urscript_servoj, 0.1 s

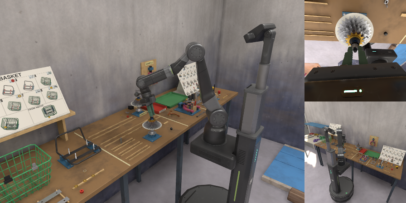R joints -40 29 84 8 82 -152, 399 241 177, -29 -5 -96, 16 -99 1, 14. Torso joints 445. Base. Camera -481 1251 812, 61 -70 -38, -76 -65 -1
servoj([-0.6926, 0.4992, 1.4730, 0.1478, 1.4313, -2.6465])
rq_move(222)
set_torso([0.445])
set_base([0.000, 0.000, 0.0000])

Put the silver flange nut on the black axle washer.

servoj([-0.6926, 0.4993, 1.4717, 0.1475, 1.4335, -2.6460])
rq_move(196)
set_base([0.000, 0.000, -0.0001])
